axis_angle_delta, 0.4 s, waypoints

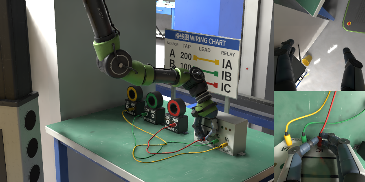R 360 -596 49, 0 0 -100, 40 92 0, 5, tips 0 -11 144, 12 11 146, -12 11 147. L 286 219 137, 40 0 -92, -92 0 -40, 126, tips 0 75 145, 12 -74 147, -12 -74 147. Base. Camera -1152 -804 681, 91 30 -28, 31 -95 0

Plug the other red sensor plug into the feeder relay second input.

right position: -0.1 0.1 0.0; gripper: 1.9; thumb: 0.0 -0.9 0.2; index: 0.0 0.7 0.1; middle: 0.0 0.6 0.0
left position: 0.0 0.0 0.0
base: 0.0 0.0 0.0
